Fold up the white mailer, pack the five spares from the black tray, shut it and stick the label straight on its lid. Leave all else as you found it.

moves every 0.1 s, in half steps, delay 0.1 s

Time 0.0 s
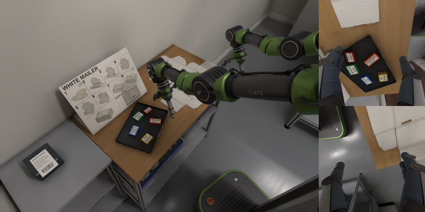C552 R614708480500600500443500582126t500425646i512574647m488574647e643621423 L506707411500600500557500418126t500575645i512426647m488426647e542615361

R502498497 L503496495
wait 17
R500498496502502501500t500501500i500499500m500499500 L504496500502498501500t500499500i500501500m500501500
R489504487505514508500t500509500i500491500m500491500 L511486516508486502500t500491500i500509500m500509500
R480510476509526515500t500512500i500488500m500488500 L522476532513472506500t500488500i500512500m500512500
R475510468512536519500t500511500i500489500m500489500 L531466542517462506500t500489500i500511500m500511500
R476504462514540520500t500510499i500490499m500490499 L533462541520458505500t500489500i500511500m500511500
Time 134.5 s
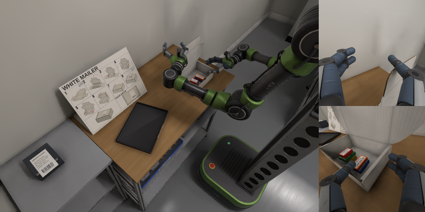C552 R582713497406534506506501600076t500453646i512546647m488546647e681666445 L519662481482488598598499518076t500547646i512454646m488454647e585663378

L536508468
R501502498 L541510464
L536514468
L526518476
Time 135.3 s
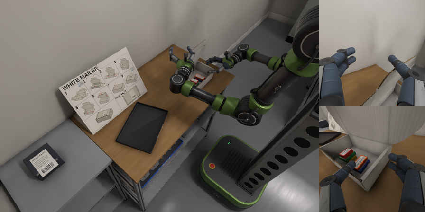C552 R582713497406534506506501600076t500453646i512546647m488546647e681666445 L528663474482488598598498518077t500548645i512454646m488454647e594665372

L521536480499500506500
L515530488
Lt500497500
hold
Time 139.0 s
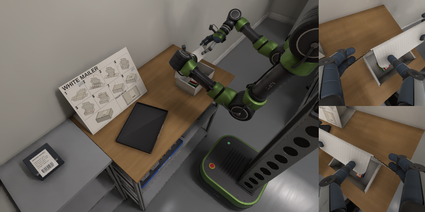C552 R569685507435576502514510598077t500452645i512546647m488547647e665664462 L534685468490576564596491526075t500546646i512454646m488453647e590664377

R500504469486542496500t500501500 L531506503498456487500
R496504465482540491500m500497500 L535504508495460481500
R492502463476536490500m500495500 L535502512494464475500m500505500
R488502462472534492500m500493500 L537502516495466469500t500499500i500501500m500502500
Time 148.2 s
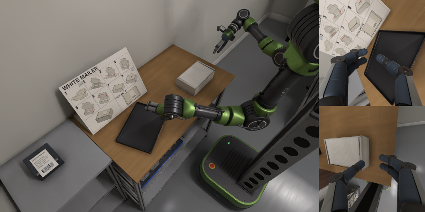C552 R593695516458590487555536576033t500475645i512525646m488525646e670664463 L487695394437557553567575499022t500520644i512481646m488481646e595665366

L388502408481520538500t500502501i500499501
L389502409481520538500
L393500414481520538500
L408500425485516533500
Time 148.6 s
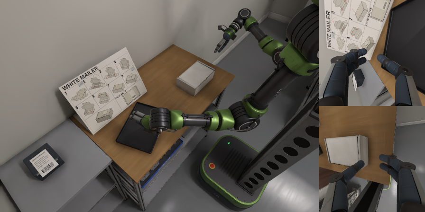C552 R594694517458590486554537575034t500474645i512525647m488525647e670664464 L469695380433548556548586484024t500521645i512480647m488480647e583663363

L425498438488512528500
R503498499 L452498459
L476498478495504509500
L493498493
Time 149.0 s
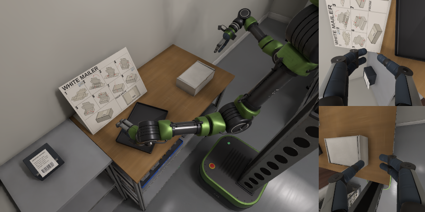C552 R594694517458590486554537575034t500474645i512525647m488525647e670664464 L456695369430541559532591475024t500521645i512480647m488480647e573660359

L500498500499500502500
hold
hold
hold
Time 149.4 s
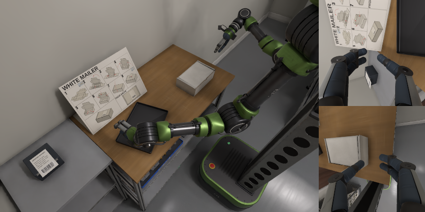C552 R594694517458590486554537575034t500474645i512525647m488525647e670664464 L454695368430541559531591473024t500521645i512480647m488480647e572660359

hold
L504498500
R504500500
hold
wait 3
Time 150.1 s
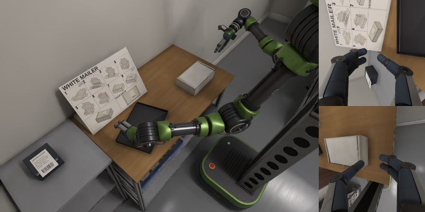C552 R595695517458590486554537575034t500474645i512525647m488525647e670664464 L455695368430541559531591473024t500521645i512480647m488480647e573660359

B500505500
B500514500
R499498497 B500524500
B500534500
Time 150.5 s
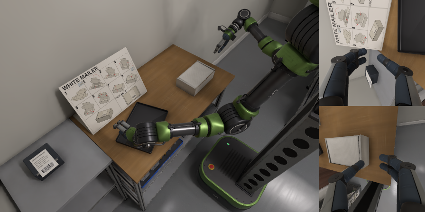C552 R593695515458590486554537575034t500474645i512525647m488525647e668664462 L453694366430541558531591473024t500521645i512480647m488480647e571660357

B500542500
B500549500
L499500497 B500554500
B500558500
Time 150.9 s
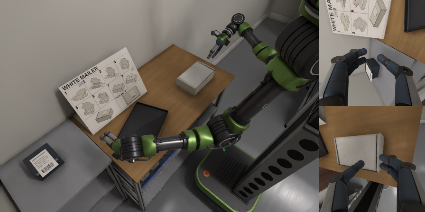C552 R579695500458590486554537575034t500474645i512525647m488525647e656664449 L439695351430541559531591473024t500521645i512480647m488480647e559660344

B500560500
B500561500
B500560500
B500557500
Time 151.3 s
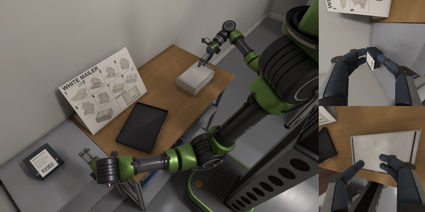C552 R561695480458590486555537575034t500474645i512525647m488525647e639664429 L422695331430541559531591473024t500521645i512480647m488480647e542660325

B500552500
B500546500
B500539500
B500530500
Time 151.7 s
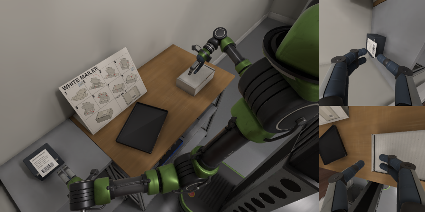C552 R546694463459590487555536575034t500474645i512525647m488525647e623664412 L407695314430541559531591474024t500521645i512480647m488480647e526660307

B500521500
B500511500
hold
hold
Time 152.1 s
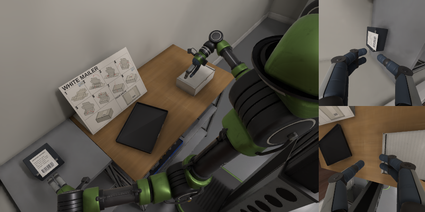C552 R541694457458590487555536575034t500474645i512525647m488525647e617664405 L401695309430541559531591474024t500521645i512480647m488480647e520660300

hold
hold
hold
L478526513506500506500
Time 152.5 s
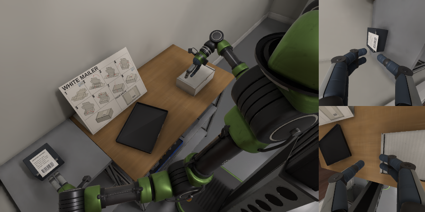C552 R542695458458590486554537575034t500474645i512525647m488525647e617664405 L402695310430541559531591473024t500521645i512480647m488480647e520660300

L458552531512502512500
L440576548517502518500
R503500502 L431584556520502521500
L428578559518502520500
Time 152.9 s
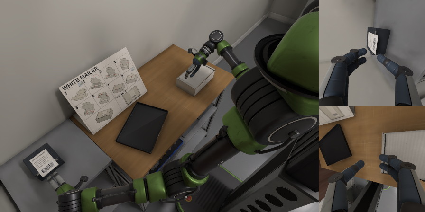C552 R542694458458590486555537575034t500474645i512525647m488525647e617664404 L395703314428532562524595479024t500521645i512480647m488480647e516658300

L428562559514502516500
L439538550
L453518542
L472506527
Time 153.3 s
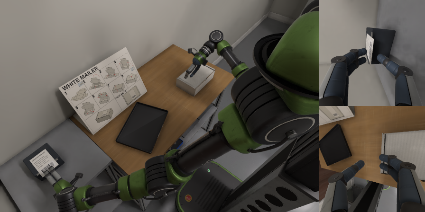C552 R542695458458590486555537575034t500474645i512525647m488525647e617664405 L383713323427521565516598487024t500521645i512480647m488480647e502651300

L486498515499498502500
hold
Lt500496500i500505500m500505500
L503498499500500500500t500495500
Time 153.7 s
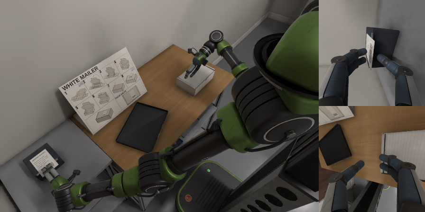C552 R542695458458590486555537575034t500474645i512525647m488525647e617664404 L380713326426521564516598486024t500521645i512480647m488480647e497648301

Li500506500m500505500
Lt500495500i500506500m500506500
Lt500495500i500506500m500505500
Lt500495500i500506500m500506500
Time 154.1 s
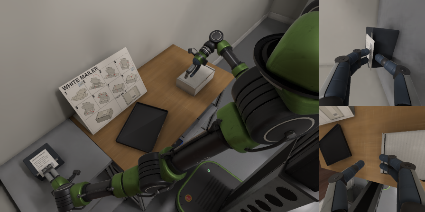C552 R542695458458590486555537575034t500474645i512525647m488525647e617664404 L380713326426521564516598486011t500515645i512487647m488486647e496647301

Lt500495500i500506500m500506500
Lt500495500i500506500m500506500
Lt500495500m500506499
Lt500495500i500501499m500501499
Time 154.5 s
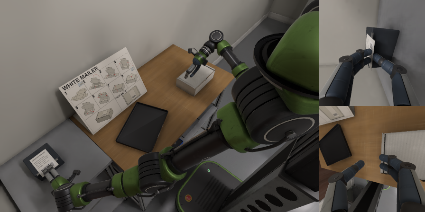C552 R542695458458590486555537575034t500474645i512525647m488525647e617664404 L380713326426521564516598487000t500509645i512492648m488492647e496647301

Lt500496498i500505497m500504498
Lt500492495i500509495m500508496
L502494501t500489493i500513494m500512494
L505472499t500489494i500512495m500511495
L508444495
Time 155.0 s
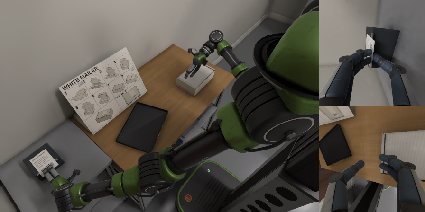C552 R542695458458590486555537575034t500474645i512525647m488525647e617664405 L380713326426521564516598487000t500508645i512493647m488493646e496647301

L516410489i500510496
L529386483
L552382492497500498500
L576394506494500494500
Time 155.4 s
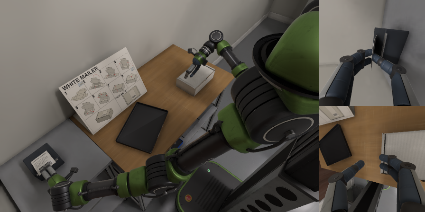C552 R542695458458590486555537575034t500474645i512525647m488525647e617664404 L382702325426521564516598486000t500507644i512495646m488494646e504652301

L598424532492502490500
L612452550488502488500
L620474564488502485500
L626484570488502485500
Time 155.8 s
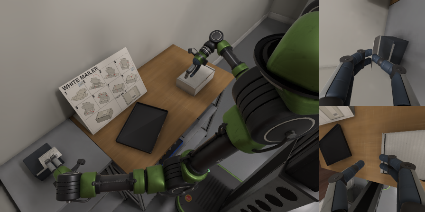C552 R542695458458590486555537575034t500474645i512525647m488525647e617664405 L395688328428528563521596482000t500507644i512495646m488494646e518659304

L628488571488502485500
L629492569488502488500
L628494567492502490500
L629498565494502494500
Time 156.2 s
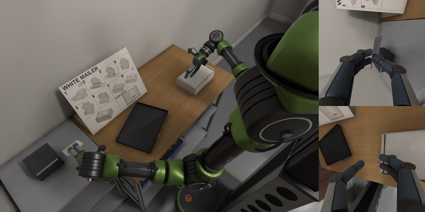C552 R542695458458590486555537575034t500474645i512525647m488525647e617664405 L415687339431538561529592475000t500507644i512495646m488494646e534664308

L630500563
L631500562
L632500560499502497500
L631500562
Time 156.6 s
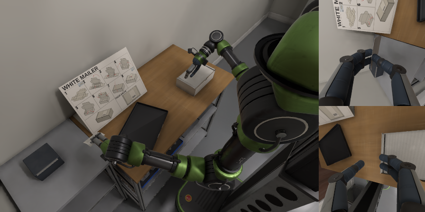C552 R542695458458590486555537575034t500474645i512525647m488525647e617664405 L436687350432542560531591472000t500507644i512495646m488494646e552666307

L628502562
L626502566
L623504571
L618506579502500504500
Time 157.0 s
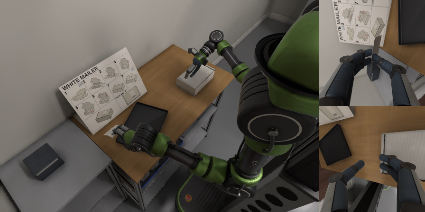C552 R542695458458590486554537575034t500474645i512525647m488525647e617664405 L457687361433543560532590471000t500507644i512495646m488494646e567664301

L611510587506500506500
L605510592509502508500
L603512596509502508500
L601512599509502508500
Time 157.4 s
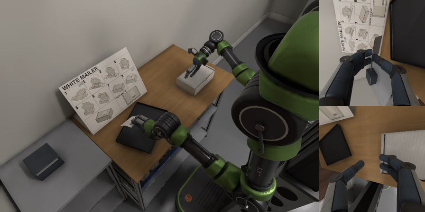C552 R542695458458590486554537575034t500474645i512525647m488525647e617664405 L475689375431540560530592473000t500507644i512495646m488494646e572662289

L603512600509502508500
L603512600509502508500
L603512600509502508500
L603512600509502508500
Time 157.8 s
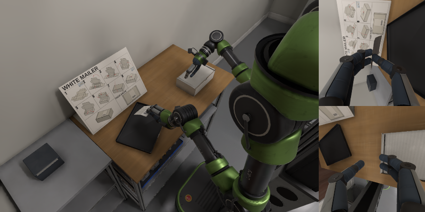C552 R542695458458590486555537575034t500474645i512525647m488525647e617664405 L491691392430534562526594477000t500507644i512495646m488494646e563662283

L603512600509502508500
L603512600508502510500
L601512599508502510500
L598510597509502508500
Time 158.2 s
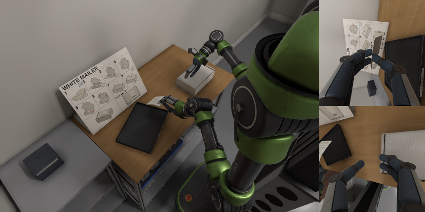C552 R542695458458590486555537575034t500474645i512525647m488525647e617664405 L507693408428528564521596481000t500507644i512495646m488494646e554664290

L587508584507502507500
L571506567507502504500
L547504543
hold
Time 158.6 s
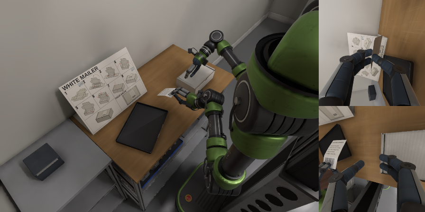C552 R542695458458590486555537575034t500474645i512525647m488525647e617664405 L521694423427522565516598486000t500507644i512495646m488494646e551666303

hold
hold
hold
hold
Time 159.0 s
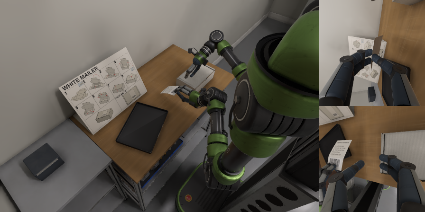C552 R542695458458590486554537575034t500474645i512525647m488525647e617664405 L524695426427521565516598486000t500507644i512495646m488494646e552666306

hold
hold
L499500497
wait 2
B500497500
Lt500491496m500510496 B500489500
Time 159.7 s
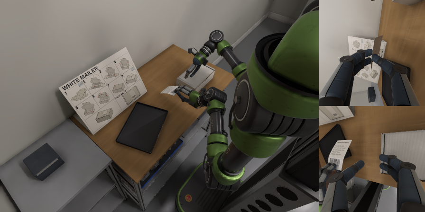C552 R542695458458590486554537575034t500474645i512525647m488525647e617664405 L524695426428521566516598486000t500507644i512495646m488494646e552666306

B500479500
B500468500
B500458500
B500450501
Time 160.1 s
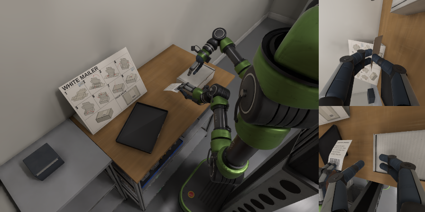C552 R548694465459590487555536576034t500474645i512525647m488525647e622664411 L530695433428521566516598487000t500507644i512495646m488494646e557666312

B500445501
B500442500
B500441500
B500443501
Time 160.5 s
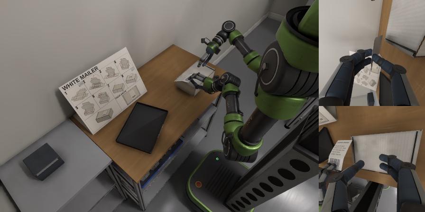C552 R565695484458590486554537575034t500474645i512525647m488525647e638664429 L547695452427521566516598486000t500507644i512495646m488494646e573666330

B500447501
L499498495 B500453500
B500461500
B500471500
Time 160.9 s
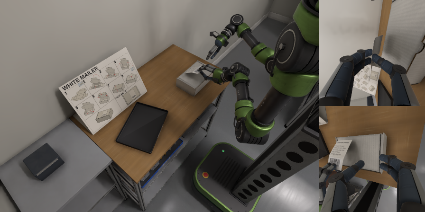C552 R580695501458590486554537575034t500474645i512525647m488525647e653664446 L562695469427521565516598486000t500507644i512495646m488494646e589666347

B500482500
B500493500
hold
hold
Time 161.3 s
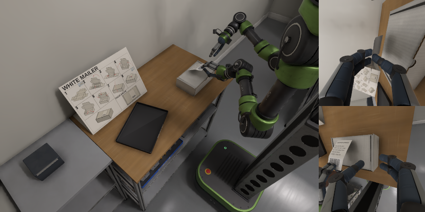C552 R585695506458590486554537575034t500474645i512525647m488525647e659664452 L567695474427521565516598486000t500507644i512495646m488494646e594666353

hold
hold
hold
hold
